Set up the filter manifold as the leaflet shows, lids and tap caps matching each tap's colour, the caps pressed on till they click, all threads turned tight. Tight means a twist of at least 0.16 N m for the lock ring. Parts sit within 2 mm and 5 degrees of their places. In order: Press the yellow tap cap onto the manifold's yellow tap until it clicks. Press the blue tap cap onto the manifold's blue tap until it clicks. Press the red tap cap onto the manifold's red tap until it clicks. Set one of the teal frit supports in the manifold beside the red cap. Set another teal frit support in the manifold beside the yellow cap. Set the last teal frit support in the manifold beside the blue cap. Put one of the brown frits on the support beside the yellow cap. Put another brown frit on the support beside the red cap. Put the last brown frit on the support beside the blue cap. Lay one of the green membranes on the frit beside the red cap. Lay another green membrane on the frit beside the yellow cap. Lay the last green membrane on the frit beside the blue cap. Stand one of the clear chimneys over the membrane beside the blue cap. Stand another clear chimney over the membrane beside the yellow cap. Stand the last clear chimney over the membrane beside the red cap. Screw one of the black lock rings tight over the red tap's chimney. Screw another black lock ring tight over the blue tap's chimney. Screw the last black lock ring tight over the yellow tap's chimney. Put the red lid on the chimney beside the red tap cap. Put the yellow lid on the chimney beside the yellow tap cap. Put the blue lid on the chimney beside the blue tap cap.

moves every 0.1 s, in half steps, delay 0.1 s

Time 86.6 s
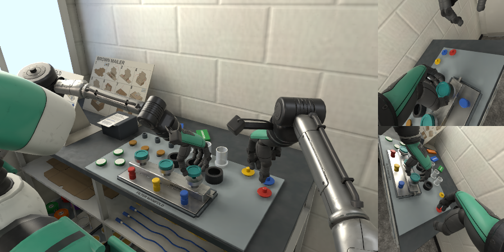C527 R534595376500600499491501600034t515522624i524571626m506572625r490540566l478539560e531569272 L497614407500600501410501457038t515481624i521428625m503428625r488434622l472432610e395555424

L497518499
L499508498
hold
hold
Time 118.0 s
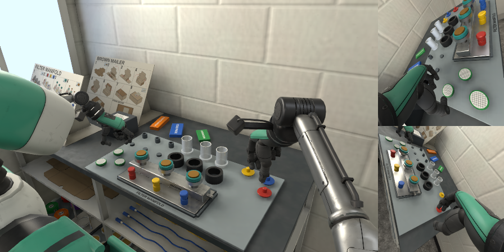C527 R534595376500600499491501600034t515522624i524571626m506572625r490540566l478539560e531569272 L425630469500600501401500490030t516485607i516422608m507457574r490460566l479461559e333578420

L499516498
L499520498
L499522498
L500520500
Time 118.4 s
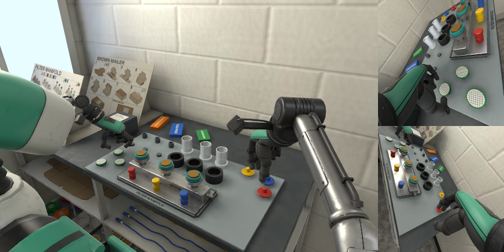C527 R534595376500600499491501600034t515522624i524571626m506572625r490540566l478539560e531569272 L424634468500600500400500491030t516485607i516422608m507457574r490460566l479461559e333579420

L500514500
L500508500
hold
hold
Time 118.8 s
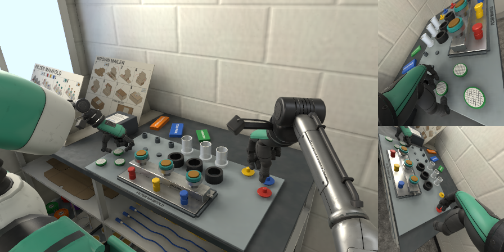C527 R534595376500600499491501600034t515522624i524571626m506572625r490540566l478539560e531569272 L424637468500600500400500491030t516485607i516422608m507457574r490460566l479461559e333580421

hold
Lt500496499i500505500
hold
Li501504500
Lt501495500i501505500
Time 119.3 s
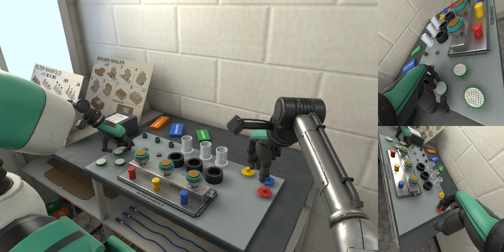C527 R534595376500600499491501600034t515522624i524571626m506572625r490540566l478539560e531569272 L424638468500600500400500491025t516481607i516426608m507457574r490460566l479461559e333580421

Li501505500
Li501505500
Lt500500499i500503500
Li500502499r500500499
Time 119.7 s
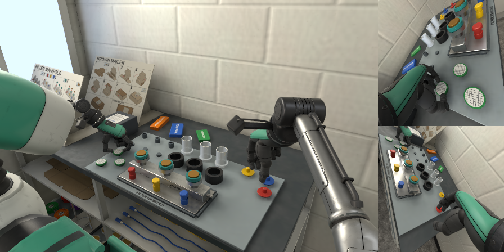C527 R534595376500600499491501600034t515522624i524571626m506572625r490540566l478539560e531569272 L424637468500600500400500491020t517478607i517430608m507457574r490460566l479461559e333580421

Lt499498499i500504498m500500497r500500497l500500498
Lt500497499l501500497
L500492500t500495499i501506498m500500497r500500497
L500478500m500500497r500500497l501499498
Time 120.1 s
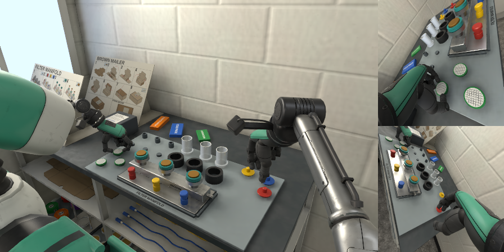C527 R534595376500600499491501600034t515522624i524571626m506572625r490540566l478539560e531569272 L424637468500600500400500491020t517478607i517430608m507457571r490460563l479461557e333580421

L506456491m500500497r500500497l500500498
L518434479m500500497r500500497l500500498
L535426462
L554430443m500500497r500500497l500499498e515474509
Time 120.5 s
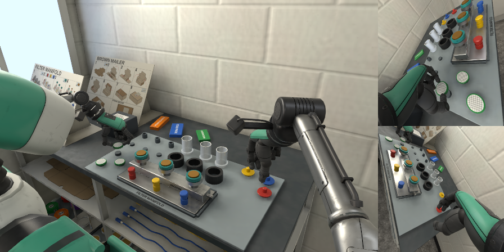C527 R534595376500600499491501600034t515522624i524571626m506572625r490540566l478539560e531569272 L427627465500600501400500491020t517478607i517430608m507456568r490460560l479460555e333578420

L567442430e523472514
L573454424e530474514
L573470421m500499497r499499498l500499498e537476517
L571480422500500500500e541472517
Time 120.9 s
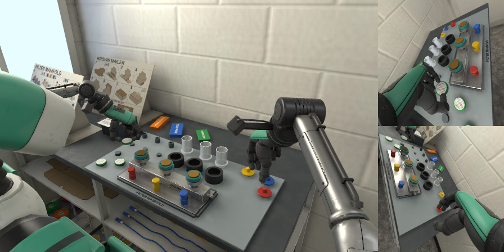C527 R534596376500600499491501600034t515522624i524571626m506572625r490540566l478539560e531569272 L441615450500600501400500491020t517478607i517430608m507456565r490460558l479459553e338573423

L560494434
L541504453m500499499r500498499
L523508473
hold
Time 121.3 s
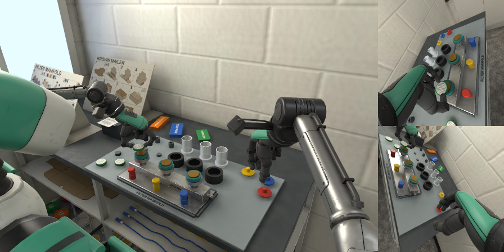C527 R535595376500600499491501600034t515522624i524571626m506572625r490540566l478539560e531569272 L453615438499600501400499490020t517478607i517430608m507455563r490458556l478459551e345568426

hold
hold
hold
L503508501499500498500
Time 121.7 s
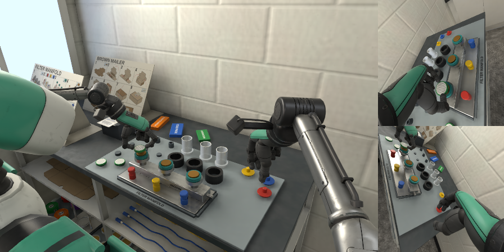C527 R534595376500600499491501600034t515522624i524571626m506572625r490540566l478539560e531569272 L453615437500600501400500490021t517478607i517430608m507455562r490457556l478459551e346568426

L504514502
L502518503499498498500
L501516502
L499510498
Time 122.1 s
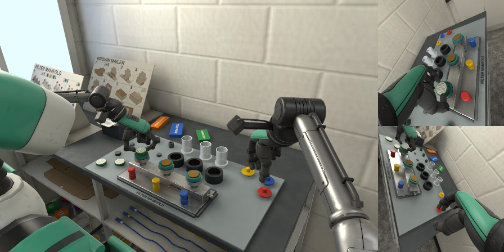C527 R534595376500600499491501600034t515522624i524571626m506572625r490540566l478539560e531569272 L454618438501600500401501490021t517478607i517430608m507455562r490457556l478459551e346569426

hold
hold
L500500500
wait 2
Lt500498499i501503499
L500498500t500501500i500501500
Li500499500
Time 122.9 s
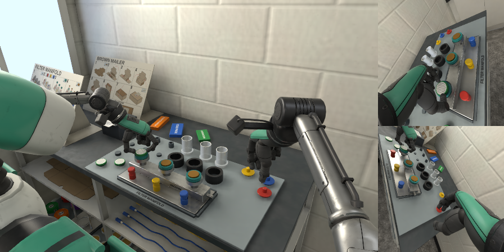C527 R534595376500600499491501600034t515522624i524571626m506572625r490540566l478539560e531569272 L454619438501600500401501490021t517478607i517430608m507455562r490457556l478459551e346570427

Lt500502500i500498500
Lt499503500i499495500m500500501r500500501l500500501
Lt499506501i499492500m500501505r500500503l500500503
Lt499504500m500502507r500501503l500501503
